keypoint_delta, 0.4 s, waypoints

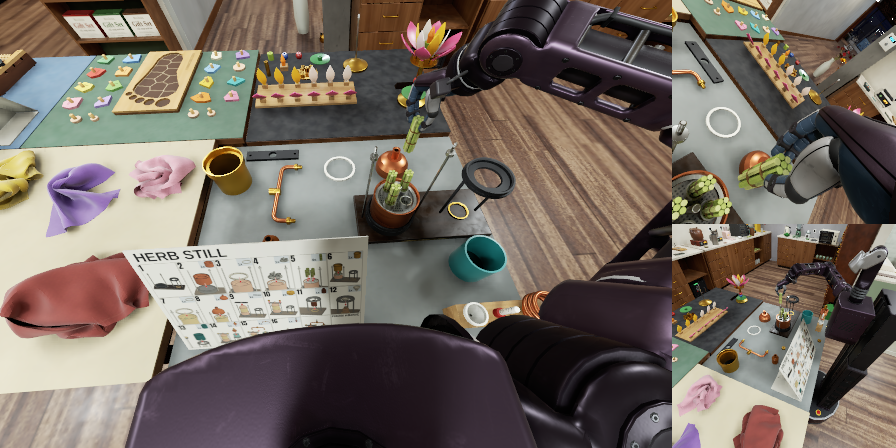R 164 298 395, 2 100 1, -34 -1 94, 17, tips 12 23 104, 20 52 105, 5 52 106, -8 35 47, -18 35 43. Base. Camera 621, 0 88 47, 100 0 0

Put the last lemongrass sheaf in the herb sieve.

R520540440501500517499500483t501512497i499495498m500493497r500500500l501499501 B500500499
